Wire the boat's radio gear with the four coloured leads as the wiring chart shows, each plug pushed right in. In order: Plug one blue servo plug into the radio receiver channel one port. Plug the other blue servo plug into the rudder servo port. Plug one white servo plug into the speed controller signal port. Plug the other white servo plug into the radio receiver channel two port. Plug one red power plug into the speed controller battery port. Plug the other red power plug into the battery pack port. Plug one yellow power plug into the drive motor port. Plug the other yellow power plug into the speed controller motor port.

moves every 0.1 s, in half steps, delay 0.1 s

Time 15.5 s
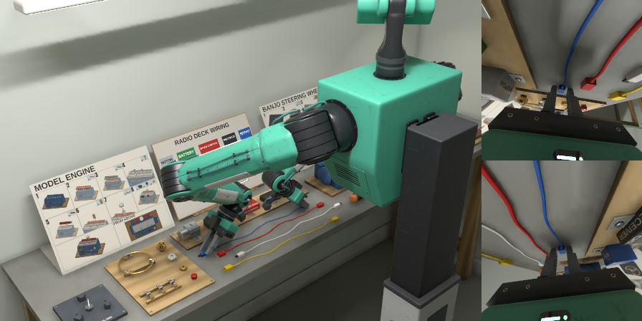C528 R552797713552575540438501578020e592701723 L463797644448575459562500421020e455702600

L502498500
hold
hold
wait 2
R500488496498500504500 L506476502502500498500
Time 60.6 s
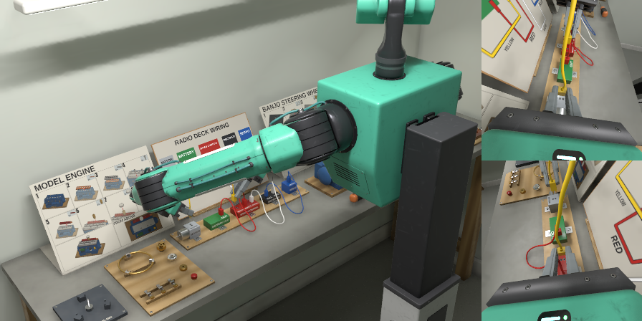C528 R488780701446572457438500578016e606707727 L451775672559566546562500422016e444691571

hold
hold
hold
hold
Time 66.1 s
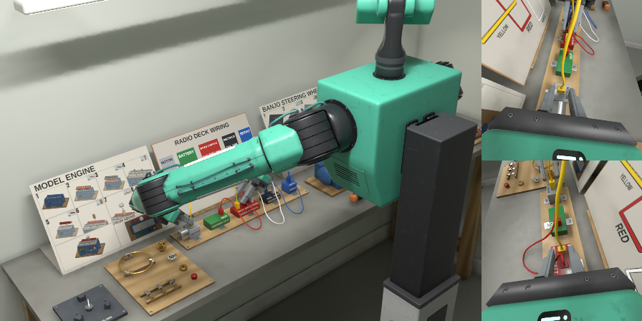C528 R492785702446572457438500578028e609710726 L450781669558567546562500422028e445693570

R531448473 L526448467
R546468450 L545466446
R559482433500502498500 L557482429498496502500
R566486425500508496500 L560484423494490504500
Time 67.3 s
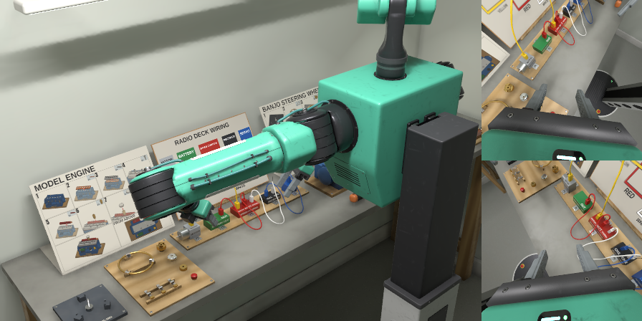C528 R530757674446583484474501597060e637705734 L468753626528582549588498453060e452663520

R539468490502518494500 L504466464494482506500
R524480495502512496500 L505478476496488502500
R514488499502506498500 L503488488498494502500
L502494496
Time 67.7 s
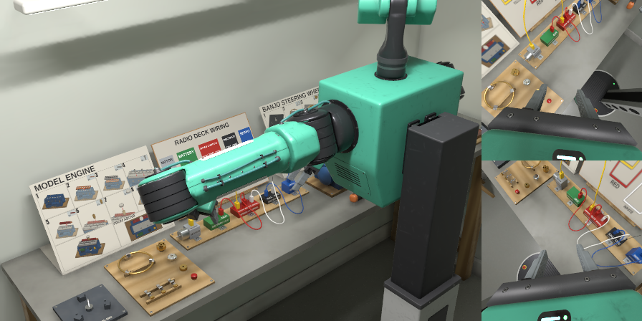C528 R537751673447584493487500599060e640706733 L469746619519585549593500464060e459658510

L504498500500500500500
R502500498 L504498500
hold
hold
hold
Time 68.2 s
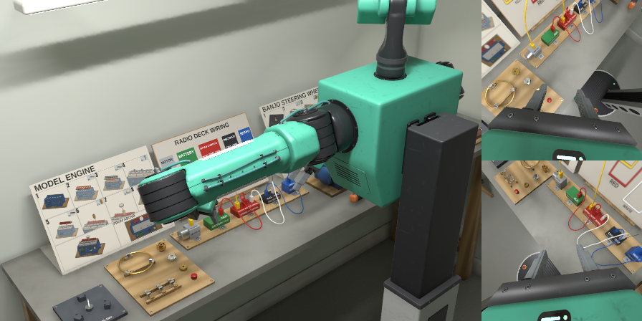C528 R537751672447585493487500599060e640706733 L469746619518585549594500465060e459657509

R502500498
hold
hold
hold
hold
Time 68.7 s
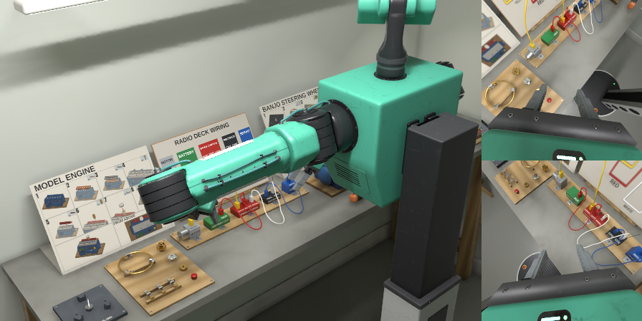C528 R537751672447585493487500599060e639706733 L469746619518585549594500465060e459657509

hold
hold
hold
hold
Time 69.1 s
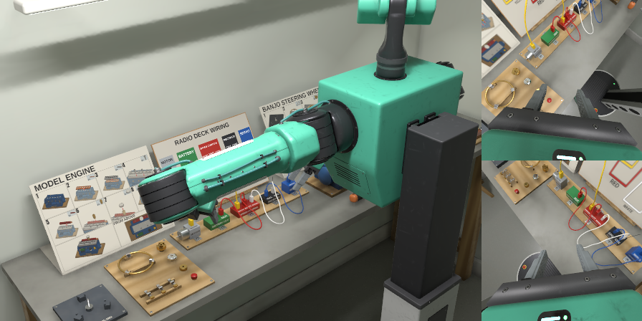C528 R537751672447585493487500599060e639706733 L469746619518585549593500465060e459657509

hold
hold
hold
hold
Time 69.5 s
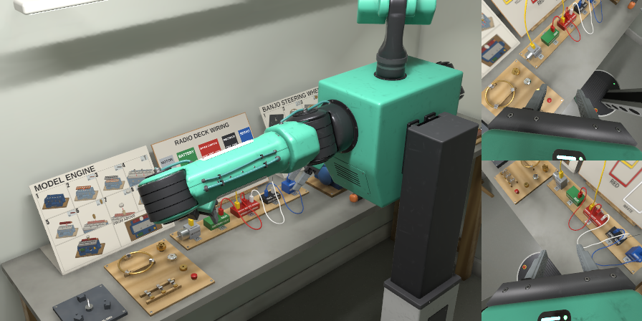C528 R537751672447585493487500599060e639706733 L469746619518585549593500465060e459657509

done
